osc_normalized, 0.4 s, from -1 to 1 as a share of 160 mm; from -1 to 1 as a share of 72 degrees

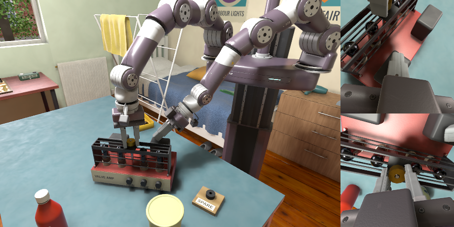R 558 -322 174, 0 0 -100, -67 75 0, 29. L 454 -278 150, 52 -54 -66, -72 -70 0, 0. Base. Camera 1017 51 573, -80 -39 -45, -45 90 1

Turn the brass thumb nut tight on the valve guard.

[-0.001, -0.003, -0.001, 0.000, 0.000, -0.044, 0.59, 0.000, 0.000, 0.000, 0.000, 0.000, 0.000, 0.99, 0.000, 0.000, 0.000]
